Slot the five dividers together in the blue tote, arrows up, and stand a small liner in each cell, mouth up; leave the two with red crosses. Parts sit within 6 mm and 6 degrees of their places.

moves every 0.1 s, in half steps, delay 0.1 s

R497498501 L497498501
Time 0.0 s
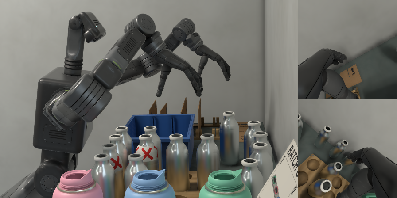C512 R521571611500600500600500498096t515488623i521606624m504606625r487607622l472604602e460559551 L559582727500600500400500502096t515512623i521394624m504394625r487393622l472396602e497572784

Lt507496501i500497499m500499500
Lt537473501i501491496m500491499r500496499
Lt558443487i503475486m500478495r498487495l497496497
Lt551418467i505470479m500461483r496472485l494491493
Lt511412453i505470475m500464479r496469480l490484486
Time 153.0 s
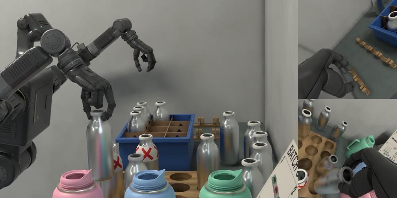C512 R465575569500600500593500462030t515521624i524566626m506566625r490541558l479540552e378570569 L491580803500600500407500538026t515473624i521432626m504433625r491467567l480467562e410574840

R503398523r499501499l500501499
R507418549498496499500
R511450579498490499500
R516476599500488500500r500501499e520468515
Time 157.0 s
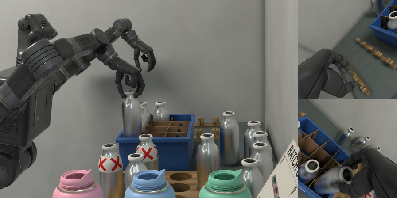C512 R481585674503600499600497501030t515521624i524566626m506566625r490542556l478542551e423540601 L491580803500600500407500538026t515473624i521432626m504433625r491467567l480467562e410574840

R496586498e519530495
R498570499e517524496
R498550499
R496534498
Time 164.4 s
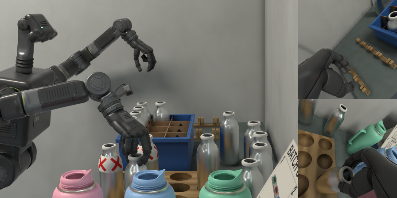C512 R488606566500600500580500439030t515522624i524567626m506567625r490541557l478541552e391569571 L491580803500600500407500538026t515473624i521432626m504433625r491467567l480467562e410574840

R503400538500492500500r500502499e520460513
R503400552500490500500e523454517
R505400559500488500500e526452520
R505404559500488500500e527454523
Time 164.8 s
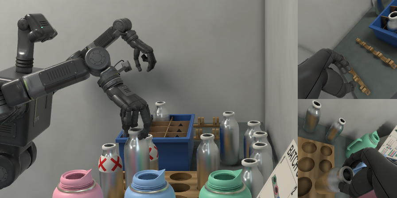C512 R489587573500600500582500443030t515522624i524567626m506567625r490543556l478542551e394562574 L491580803500600500407500538026t515473624i521432626m504433625r491467567l480467562e410574840

R505404557500490500500e528454525
R505404557500490500500e528450530
R506402562500490500500e529448534
R505416568500488500500e530454535
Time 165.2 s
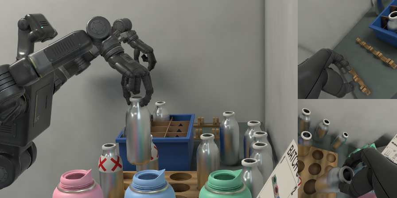C512 R491567586500600500587500450030t515522624i524567626m506567625r490543556l478542551e400552579 L491580803500600500407500538026t515473624i521432626m504433625r491467567l480467562e410574840

R509432583500484500500e530456537
R511454594500482500500
R511474603500482500500
R512492606500480500500
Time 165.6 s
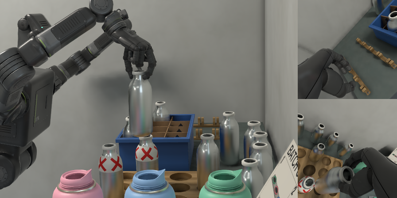C512 R493554600500600500591500458030t515522624i524567626m506567625r490543556l478542551e406543587 L491580803500600500407500538026t515473624i521432626m504433625r491467567l480467562e410574840

R512500608500480500500
R512502608500480500500
R512502608501480498500e530478537
R512504608503480499500
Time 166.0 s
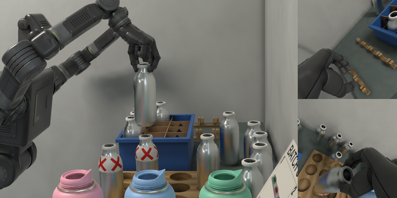C512 R496553626500600499596500473030t515522624i524567626m506567625r490543556l478542551e413539593 L491580803500600500407500538026t515473624i521432626m504433625r491467567l480467562e410574840

R510504607502480501500
R510508605500480500500
R511508603501480498500
R511508603503480499500
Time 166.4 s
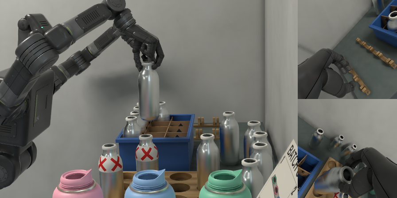C512 R499554647500600499599500486030t515522624i524567626m506567625r490543556l478542551e420535602 L491580803500600500407500538026t515473624i521432626m504433625r491467567l480467562e410574840

R512508608502480501500e538490558
R512508606500482500500e535488564
R510508605500482500500e535492565
R510506605501480498500
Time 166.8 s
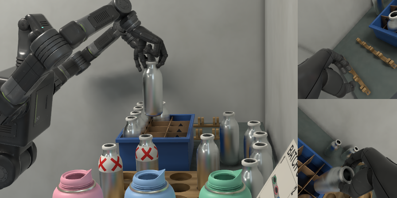C512 R502557670500600500600500501030t515522624i524567626m506567625r490543556l478542551e429533614 L491580803500600500407500538026t515473624i521432626m504433625r491467567l480467562e410574840

R511506603501480498500
R512508606501478498500
R511510603500478500500
R509520589502482501500
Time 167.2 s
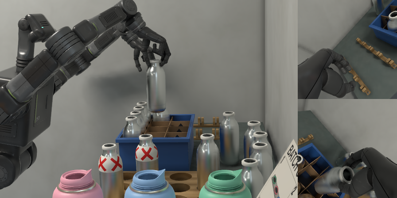C512 R505559693500600499599500515030t515522624i524567626m506567625r490543556l478542551e436534630 L491580803500600500407500538026t515473624i521432626m504433625r491467567l480467562e410574840

R504534561503490499500
R502532531501496498500
R499514508
hold
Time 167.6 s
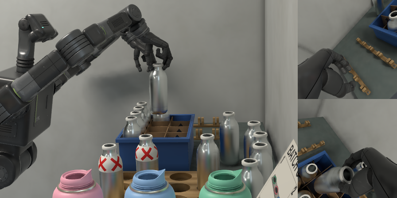C512 R507566710500600500597500526030t515522624i524567626m506567625r490543556l478542551e441537639 L491580803500600499407500538026t515473624i521432626m504433625r491467567l480467562e410574840

hold
hold
hold
hold
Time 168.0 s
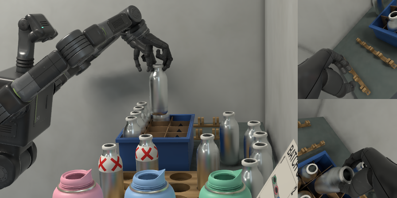C512 R507566710500600500596500526030t515522624i524567626m506567625r490543556l478542551e441537639 L491580803500600500408500538026t515473624i521432626m504433625r491467567l480467562e410574840

R497498497
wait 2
R497496497
hold
R497500497
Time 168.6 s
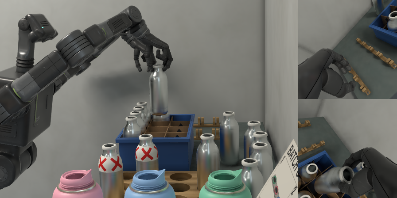C512 R507566710500600500596500526030t515522624i524567626m506567625r490543556l478542551e441537639 L491580803500600500407500538026t515473624i521432626m504433625r491467567l480467562e410574840

R493516497501500498500
R489534495502500495500
R490544493
R493548495e505512485
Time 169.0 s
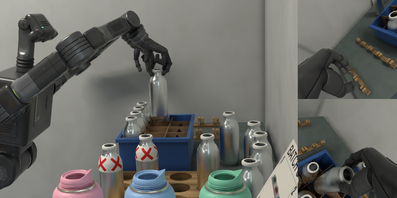C512 R506570710502600500596498526030t515522624i524567626m506567625r490543556l478542551e441538636 L491580803500600499407500538026t515473624i521432626m504433625r491467567l480467562e410574840

R497556497e507514490
R498568499e510520491
R498582499
R496588498
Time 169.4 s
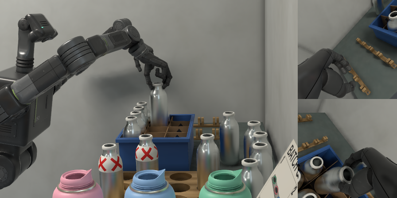C512 R506585710503600500596497526030t515522624i524567626m506567625r490543556l478542551e442541633 L491580803500600500407500538026t515473624i521432626m504433625r491467567l480467562e410574840

R496584498
R497570497
R496550498
R496532498
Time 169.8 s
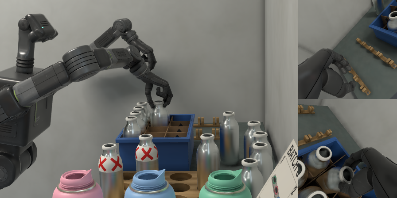C512 R506603709502600500596498526030t515522624i524567626m506567625r490543556l478542551e446548631 L491580803500600500407500538026t515473624i521432626m504433625r491467567l480467562e410574840

R498512499
hold
R498496499
hold
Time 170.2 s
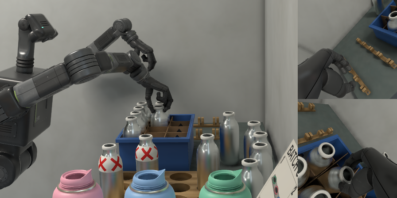C512 R506606710503600501596497526030t515522624i524567626m506567625r490543556l478542551e447550631 L491580803500600500407500538026t515473624i521432626m504433625r491467567l480467562e410574840

Rt499492500i500504500m500504500
Rt498488500i500505501m501503500
Rt498488499i499506500m501503499
Rt498488499i500506500m501503499
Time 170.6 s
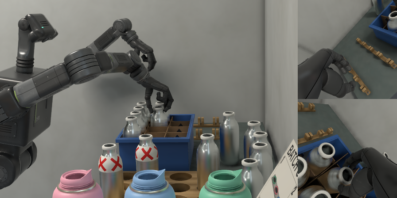C512 R506606710503600501596497526041t514514624i524571626m507570625r490543556l478542551e447550631 L491580803500600500407500538026t515473624i521432626m504433625r491467567l480467562e410574840

Rt499496500m500504500
Rt500500501i501505501m500505501
Ri499505500m498506501
Rm498505500
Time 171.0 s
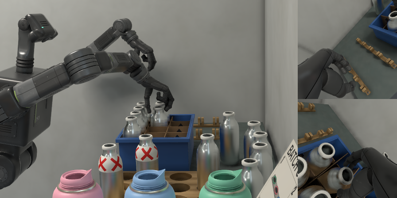C512 R506606710503600501596497526052t513508624i524577626m507575625r490543556l478542551e447550631 L491580803500600500407500538026t515473624i521432626m504433625r491467567l480467562e410574840

Rt500501500i498503499m498505500
Ri498504499m499505500
Ri499504499m499505500
Ri499503500m499504500
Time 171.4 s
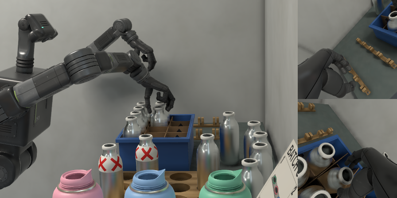C512 R506606710503600500596497526056t513510624i522582625m505581625r490543556l478542551e447550631 L491580803500600500407500538026t515473624i521432626m504433625r491467567l480467562e410574840

hold
R497494497t502498500i502503500m502503500r500498507l501498506
R497468497t502497500
R498440499
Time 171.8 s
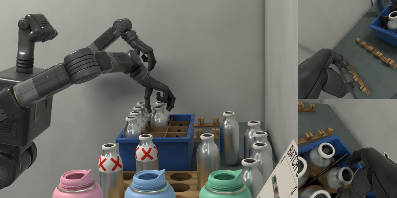C512 R506605710502600500596498526061t514509624i522585625m505585625r490542559l479540554e447550631 L491580803500600500407500538026t515473624i521432626m504433625r491467567l480467562e410574840

R498426499
R496434498r500500502l500500502
R496458498r500500502
Rr500500502l500500502
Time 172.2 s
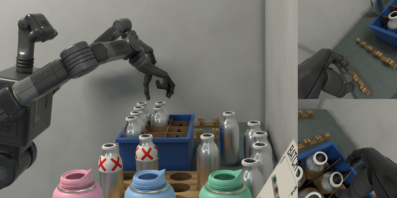C512 R506592710503600501596497526064t515507624i523586625m506586625r490541563l479540558e444545631 L491580803500600499407500538026t515473624i521432626m504433625r491467567l480467562e410574840

Rr500500502
R499498497
Rr500499501
R496486498e499496502 L495484498e500494500
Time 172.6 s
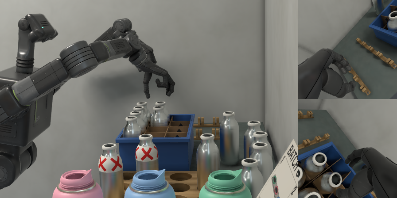C512 R506591710502600500596497526064t515507624i523586625m506586625r490541566l479540559e444545632 L491580803500600500407500538026t515473624i521432626m504433625r491467567l480467562e410574840

R495468498e499488502 L494468499501500498500e501482498
R495450498501500498500e496478505 L494452499e503470499
R495442498e495474507 L495444498e509466495
R496454498e497476507 L496452498e509468495
